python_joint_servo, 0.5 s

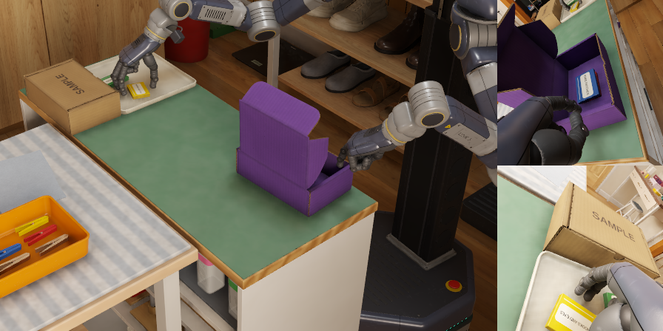R joints 51 54 -47 75 33 -76 12, 605 -405 863, 0 0 -100, 97 -23 0, 62, tips 15 8 124, 24 85 125, 6 85 125, -10 40 66, -22 39 59. L joints 63 58 -50 98 83 -102 -39, 443 278 940, -2 3 -100, -47 88 4, 0, tips 33 -78 94, 29 -110 121, 5 -41 63, -10 -38 59, -22 -37 55. Torso joints 508. Base. Camera 1424 1235 1954, -47 -65 -59, -82 57 1
right.servo_j([0.893, 0.948, -0.828, 1.309, 0.572, -1.324, 0.208])
right.gripper.move(0.062)
right.move_thumb(0.015, 0.008, 0.124)
right.move_index(0.024, 0.085, 0.125)
right.move_middle(0.006, 0.085, 0.125)
right.move_ring(-0.010, 0.040, 0.066)
right.move_little(-0.022, 0.039, 0.059)
left.servo_j([1.098, 1.016, -0.875, 1.702, 1.441, -1.785, -0.689])
left.gripper.move(0.000)
left.move_thumb(0.033, -0.078, 0.094)
left.move_index(0.029, -0.110, 0.121)
left.move_middle(0.005, -0.041, 0.063)
left.move_ring(-0.010, -0.038, 0.059)
left.move_little(-0.022, -0.037, 0.055)
torso.move(0.508)
base.move(0.000, 0.000, 0.000)

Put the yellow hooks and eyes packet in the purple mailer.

right.servo_j([0.892, 0.935, -0.831, 1.302, 0.563, -1.308, 0.206])
right.gripper.move(0.052)
right.move_thumb(0.015, 0.013, 0.124)
right.move_index(0.024, 0.081, 0.125)
right.move_middle(0.006, 0.081, 0.125)
right.move_ring(-0.010, 0.040, 0.065)
right.move_little(-0.021, 0.039, 0.059)
left.servo_j([1.097, 1.016, -0.876, 1.700, 1.440, -1.784, -0.689])
left.move_index(0.029, -0.109, 0.121)
